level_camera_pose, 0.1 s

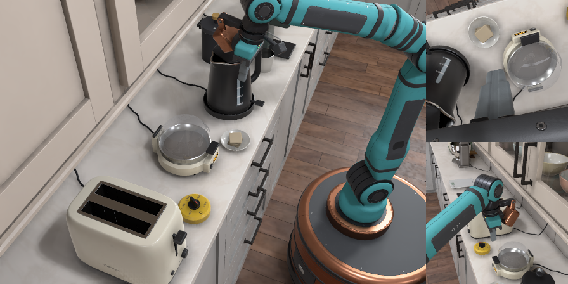R 84 768 1015, -13 99 0, -40 -5 -92, 0. Camera 1059, 0 71 70, 100 0 0
R521692504487599500460495408000

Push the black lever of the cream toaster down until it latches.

R516695488477597500460490409000
